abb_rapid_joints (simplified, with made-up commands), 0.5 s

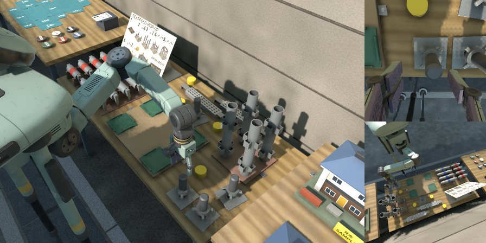R joints -6 106 86 119 74 85 85, 464 -345 857, 0 0 -100, -31 -95 0, 66. Torso joints 603. Base. Camera -138 -726 1770, 61 39 -69, 54 -84 0
MoveAbsJ [-5.6,106.0,86.5,118.8,74.3,85.4,84.7], v10, fine, tool0;
g_MoveTo 65.7;
Set_torso [602.8];
Set_base [0.0,0.0,0.0];

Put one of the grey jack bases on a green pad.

MoveAbsJ [-1.9,102.5,93.7,119.9,80.9,80.8,80.9], v150, fine, tool0;
Set_base [0.1,0.0,0.0];
